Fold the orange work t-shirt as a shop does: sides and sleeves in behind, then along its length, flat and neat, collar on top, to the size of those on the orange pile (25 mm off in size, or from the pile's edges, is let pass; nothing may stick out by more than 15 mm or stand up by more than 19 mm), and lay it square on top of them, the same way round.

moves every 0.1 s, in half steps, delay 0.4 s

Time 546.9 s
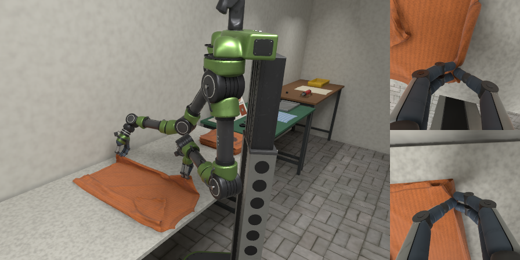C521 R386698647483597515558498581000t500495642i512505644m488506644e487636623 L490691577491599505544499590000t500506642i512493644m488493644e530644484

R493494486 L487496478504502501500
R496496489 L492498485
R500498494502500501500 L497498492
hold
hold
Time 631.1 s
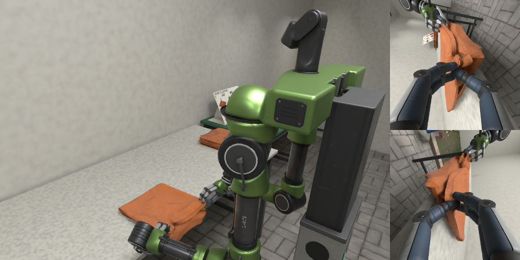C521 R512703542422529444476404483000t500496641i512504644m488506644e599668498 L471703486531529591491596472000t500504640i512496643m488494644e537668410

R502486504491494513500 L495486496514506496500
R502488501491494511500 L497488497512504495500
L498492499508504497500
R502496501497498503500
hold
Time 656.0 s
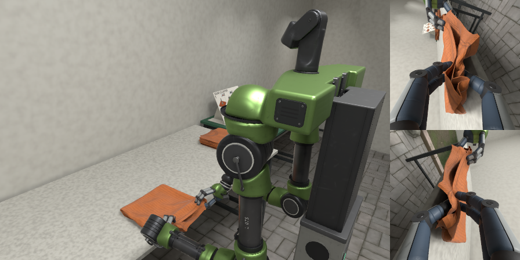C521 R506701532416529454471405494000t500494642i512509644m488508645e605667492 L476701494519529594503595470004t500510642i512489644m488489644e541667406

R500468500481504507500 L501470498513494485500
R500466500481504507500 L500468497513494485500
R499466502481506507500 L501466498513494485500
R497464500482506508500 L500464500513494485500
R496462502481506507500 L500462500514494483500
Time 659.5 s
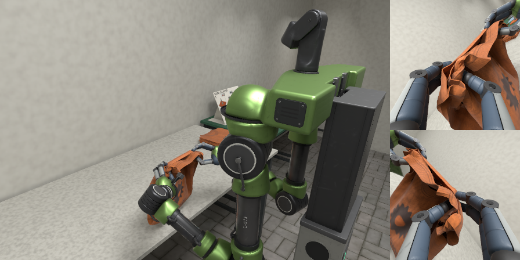C521 R498637538403484484501427568000t500494642i512509644m488508645e601668496 L470637499487484598565573521003t500509641i512489645m488489645e538668409

L501484498501498498500
L501494498
R503498500500500500500
hold
hold
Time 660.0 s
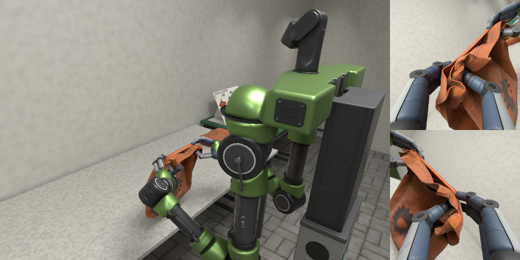C521 R497630538402483488503429571000t500494642i512509644m488508645e599668498 L469630500483483597567571524003t500509641i512489645m488489645e536668410

R501500498
hold
hold
hold
hold
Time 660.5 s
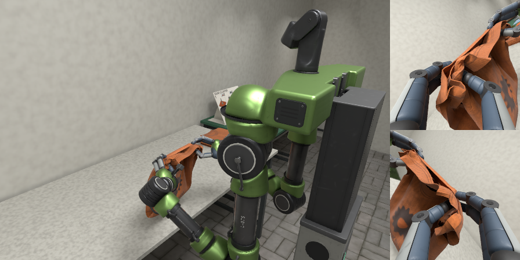C521 R497629539402483488503430571000t500494642i512509644m488508645e599668498 L469629500483483597567570524003t500509641i512489645m488489645e536668410

hold
hold
hold
hold
hold
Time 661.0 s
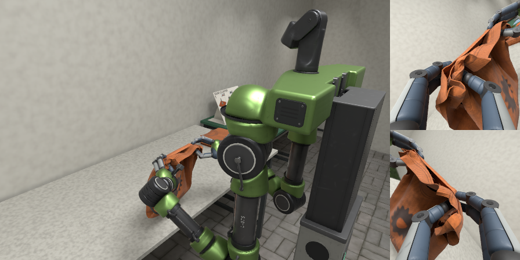C521 R497630538402483488503430571000t500494642i512509644m488508645e599668498 L469629500483483597567570524003t500509641i512489645m488489645e536668410

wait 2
R503496500
R503486500e500488500 L501486498e500488500
R503470500e500470500 L501470498e500470500
R501452498e500454500 L503452497e499454502
R503444497e499448502 L503444497e499448502
R503446497e500448500 L503446497e500448500
R503458497e501456498 L501458498e501456498
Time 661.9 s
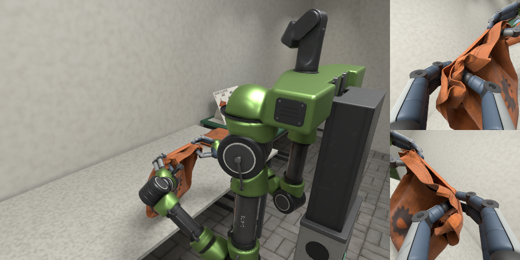C521 R497628539402483488503430571000t500494642i512509644m488508645e599668498 L469628500483483597567570524003t500509641i512489645m488489645e536668410

hold
hold
hold
hold
R503498500
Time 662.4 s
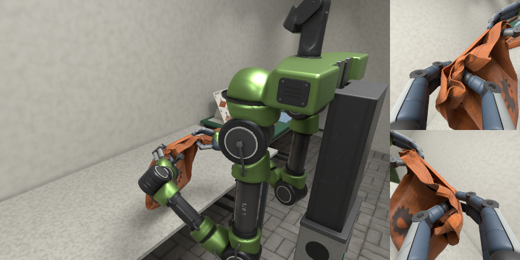C521 R497618538402483488503430571000t500494642i512509644m488508645e599657498 L469618500483483597567571524003t500509641i512489645m488489645e536657410

hold
B500498500
B501494500
B502489500
B503483500
B504478500
B505473500
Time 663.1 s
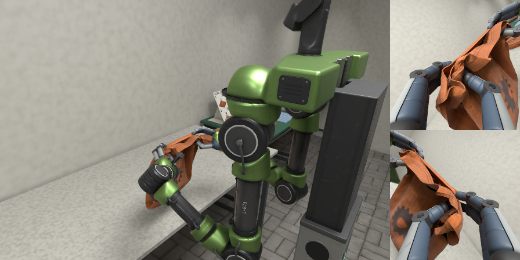C521 R498618539402483488503429571000t500494642i512509644m488508645e599657498 L469618500483483597567570524003t500509641i512489645m488489645e536656410

B506468500
B507463500
B507459500
B508455500
B509451500
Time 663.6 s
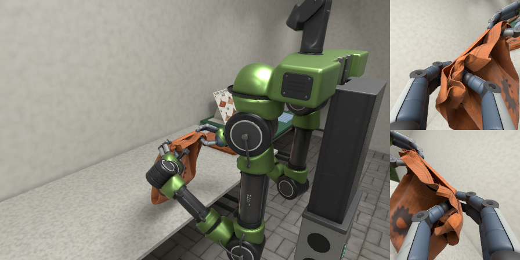C521 R503618549402483488503430571000t500494642i512509644m488508645e604657507 L474618510483483597567570524003t500509641i512489645m488489645e540656419

B510447500
B510444499
B510440499
B511437500
B512434500
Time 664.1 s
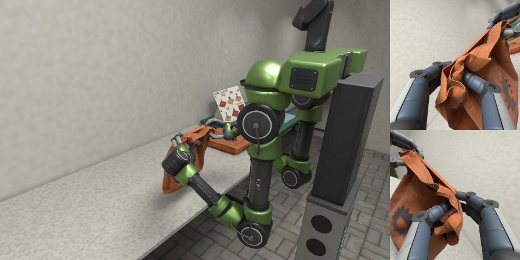C521 R515618573402483488503429571000t500494642i512509644m488508645e617657532 L487618534483483597567570524003t500509641i512489645m488489645e553656444

B512432500
B512430500
B513429500
B514428500
B513426500
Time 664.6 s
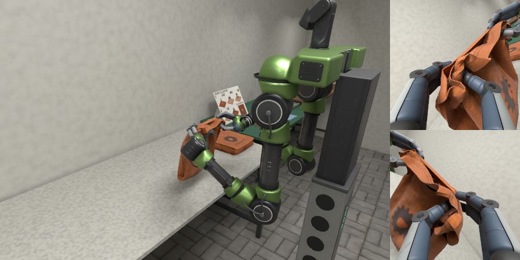C521 R530618600402483488503429571000t500494642i512509644m488508645e630657556 L501618562483483597567570524003t500509641i512489645m488489645e566656468

B513425500
B513425499
B514426499
B513427500
B513427500
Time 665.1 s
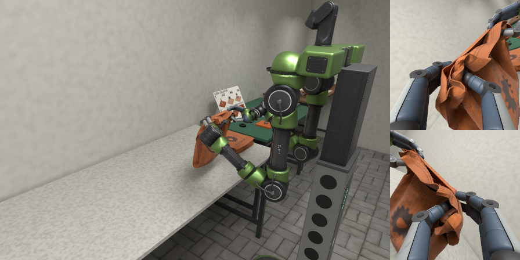C521 R548618635402483488503430571000t500494642i512509644m488508645e648657591 L519618596483483597567570524003t500509641i512489645m488489645e584656503

B513428500
B513430500
B512432500
B512434500
B511437500
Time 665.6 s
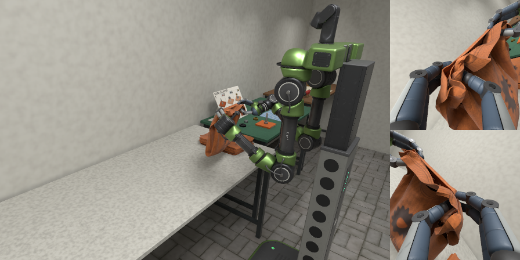C521 R567618671402483488503430571000t500494642i512509644m488508645e667657626 L538618632483483597567570524003t500509641i512489645m488489645e603656538

B511440500
B510444499
B510447499
B509451500
B508455500
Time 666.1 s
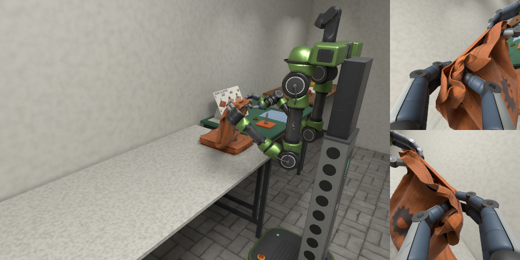C521 R585618705402483488503430571000t500494642i512509644m488508645e687657664 L557618667483483597567571524003t500509641i512489645m488489645e623656577

B507459500
B506463500
B506468500
B505473500
B504478500
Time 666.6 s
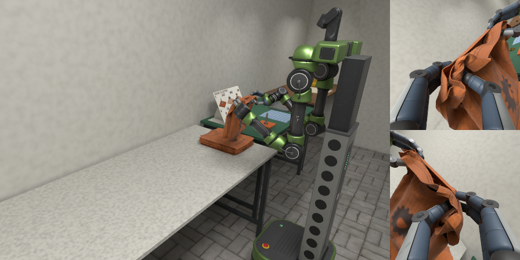C521 R596618727402483488504430571000t500494642i512509644m488508645e697657684 L568618689484483597567571524003t500509641i512489645m488489645e633656596

B503483500
B502489500
B501494500
hold
hold
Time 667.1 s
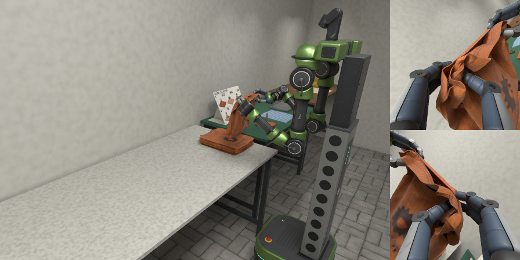C521 R603618740402483488503430571000t500494642i512509644m488508645e704657698 L575618702484483597567571524003t500509641i512489645m488489645e641656610

hold
hold
hold
hold
hold
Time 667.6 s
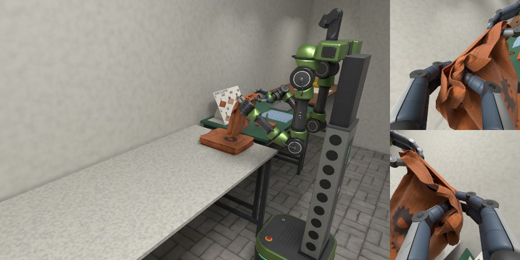C521 R604618742402483488503430571000t500494642i512509644m488508645e706657701 L576618703484483597567570524003t500509641i512489645m488489645e642656613

hold
hold
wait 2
R507500495498500499500 L505500494498500499500
R509500492497500497500 L511500491498498496500
R513502488495502496500 L513502488497498495500
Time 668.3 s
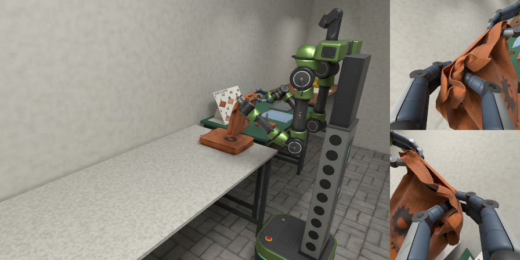C521 R604618742402483488503430571000t500494642i512509644m488508645e706657701 L576618704484483597567570524003t500509641i512489645m488489645e642656613

R516502485495502496500 L516504485497498495500
R517504483494502495500 L516506482497498495500
R517506483494500495500 L516508482497498492500
R516510485494500495500 L516508482497496492500
R516510485492500493500 L514510483495496490500
R513512485494502492500 L513512485495496490500
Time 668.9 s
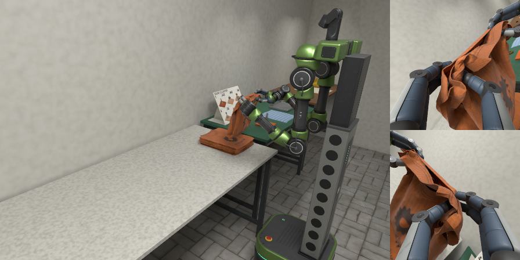C521 R606619741402485489502431572000t500494642i512509644m488508645e707656699 L577618702482485597568569523003t500509641i512489645m488489645e644656612

R512512486494502492500 L512514486495496490500
R510516488492502493500 L512516489495498490500
R511518491492502493500 L511518491495498490500
R509520492492502493500 L508518491497498492500
R508522494494502492500 L508520491495498493500
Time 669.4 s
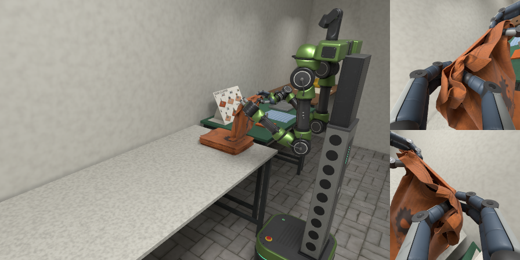C521 R609621737401490491499435576000t500494642i512509644m488508645e711656695 L580621699479490597572565523003t500509641i512489645m488489645e650655610

R507522492495502493500 L507522492495498493500
R505522494495502493500 L507524492495498493500
R505522494494502495500 L505524494497498492500
R504522495494502495500 L504522495497498492500
R504520498495502496500 L503520497
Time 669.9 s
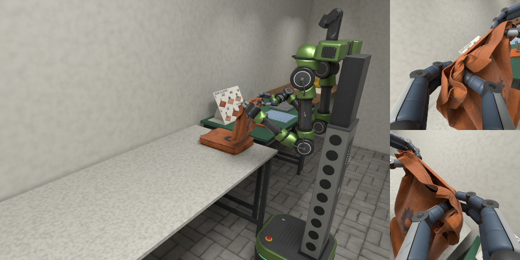C521 R610625736400494492497439579000t500494642i512509644m488508645e712656692 L582625697477494597576562522003t500509641i512489645m488489645e653655609

R504518498495502496500 L503518497497498495500
hold
R501506498
L501500498
R501500498
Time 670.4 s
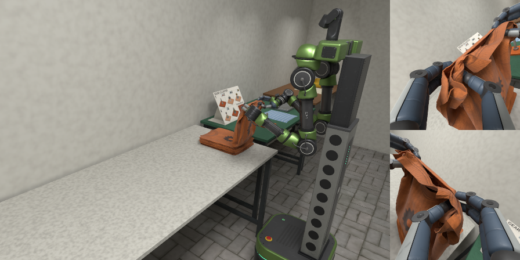C521 R611630735400498494496442582000t500494642i512509644m488508645e715655690 L583630696475498597579558521003t500509641i512489645m488489645e656654608

hold
hold
hold
hold
hold
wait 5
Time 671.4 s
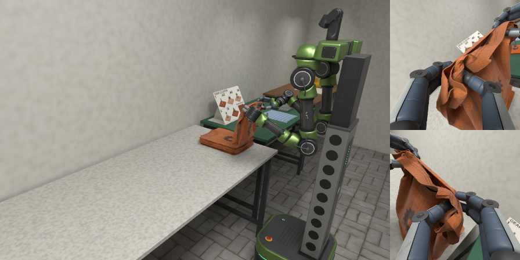C521 R611632735400499494496443582000t500494642i512509644m488508645e715655689 L583632696475499597579557521003t500509641i512489645m488489645e656654607

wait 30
R501506498498502496500 L500508497497500497500
R501514496497502495500 L498516496495498493500
R498518496494502492500 L498520496495498490500
R497518500492502491500 L496520499494498489500
R490516505492502491500 L490516505494498489500
R484514513494502489500 L484514513494498489500
R477512517492502488500 L477512517492498488500
R472512520492502488500 L472512520492498488500
R470514522491502489500 L469512521491498489500
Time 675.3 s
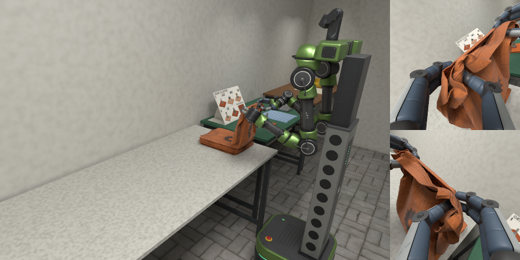C521 R610635735400504495494446584000t500494642i512509644m488508645e715655689 L582635696474504596582554520003t500509641i512489645m488489644e657654607

R470514522492504491500 L470514519492498491500
R475516520492504491500 L473516519492498491500
R476518519492504491500 L476518519494498489500
R476520519492502491500 L476520519494498489500
R476522519494502492500 L474522517495498490500
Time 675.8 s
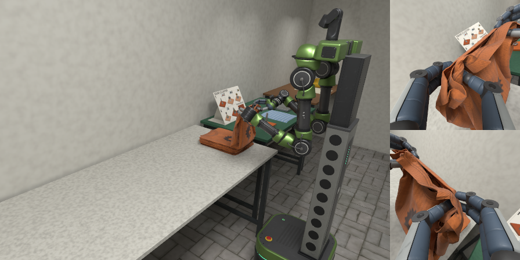C521 R604639739401512496491453588000t500494642i512509644m488508645e710656696 L576639701473512596586547518003t500509641i512489645m488489644e648656610

R476524519494502492500 L474524517494496492500
R476524519494504492500 L474524517494496492500
R474526517494504489500 L476524516492496491500
R474526517494504489500 L476526516494498489500
R476526519492502491500 L474526517494498489500
